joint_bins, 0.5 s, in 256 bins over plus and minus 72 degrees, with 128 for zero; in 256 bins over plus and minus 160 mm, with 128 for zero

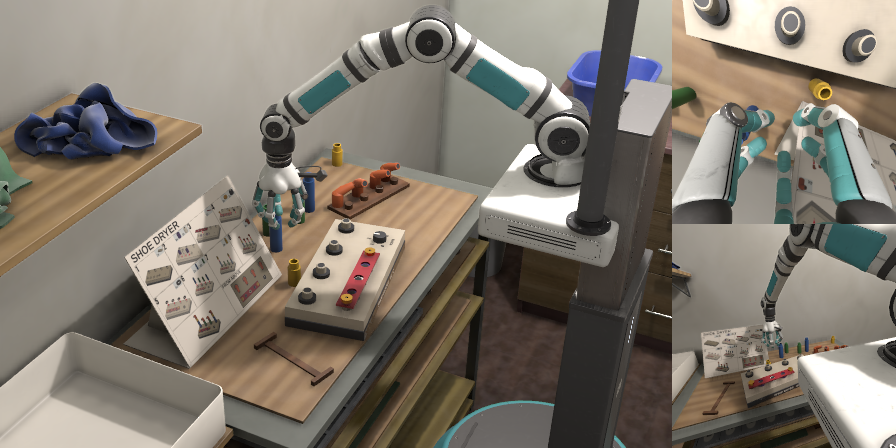R joints -19 50 80 0 50 -41, 657 202 152, -1 0 -100, 51 86 0, 47, tips 0 -32 147, 30 -10 146, 18 25 146, -18 25 146, -29 -10 146. Torso joints 788. Base. Camera -364 1903 1370, 39 -75 -53, -89 -46 0

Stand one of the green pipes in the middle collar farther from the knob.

143 144 97 128 142 113 76 128 128 128 128 128 128 128 128 128 128 128 128 128 128 128 128 128 128 128
